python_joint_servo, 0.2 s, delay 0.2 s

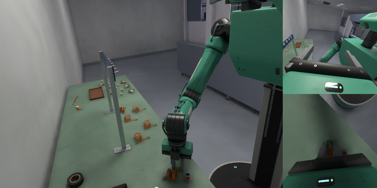R joints 35 1 -43 80 25 -105 4, 579 1 12, 0 0 -100, -65 76 0, 23. L joints 65 29 -26 116 -46 70 -26, 395 50 610, -43 -90 -10, -90 44 -1, 110. Torso joints 705. Camera 915 474 596, -38 -84 -39, -89 45 -11
right.servo_j([0.609, 0.024, -0.758, 1.397, 0.433, -1.827, 0.063])
right.gripper.move(0.023)
left.servo_j([1.137, 0.505, -0.454, 2.017, -0.800, 1.227, -0.449])
left.gripper.move(0.110)
torso.move(0.705)

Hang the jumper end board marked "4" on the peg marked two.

right.servo_j([0.607, 0.024, -0.760, 1.396, 0.432, -1.831, 0.064])
left.servo_j([1.139, 0.504, -0.454, 2.015, -0.800, 1.227, -0.448])
